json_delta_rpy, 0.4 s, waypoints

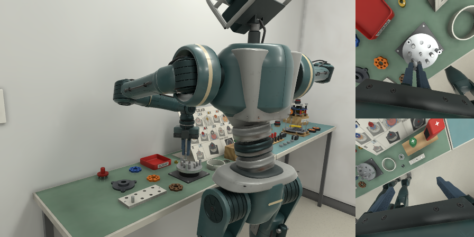R 337 -329 325, -1 0 -100, 1 -100 0, 110. L 360 38 116, 0 0 -100, -65 -76 0, 11. Base. Camera -599 629 503, 85 -48 -20, -49 -87 2

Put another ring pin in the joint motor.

{"right": {"position": {"x": 0.0, "y": -0.1, "z": 0.2}, "rotation": {"roll": 0.1, "pitch": 0.0, "yaw": 0.0}}, "left": {"position": {"x": 15.9, "y": -57.3, "z": -21.3}, "rotation": {"roll": -0.2, "pitch": -0.2, "yaw": 0.0}, "grip": 0.00}}
